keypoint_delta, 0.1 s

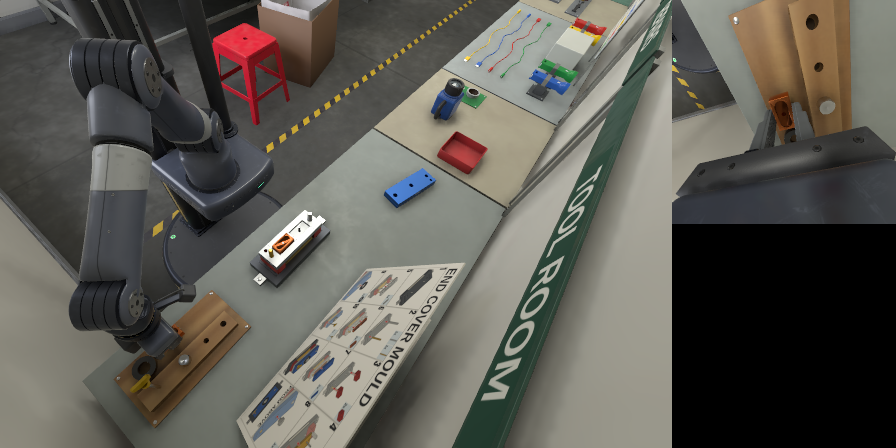R -278 680 133, 0 100 0, 78 0 -62, 26. Base. Camera 721, 8 85 52, 100 -9 0

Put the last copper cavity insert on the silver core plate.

R505484512520499483480499515 B500500500
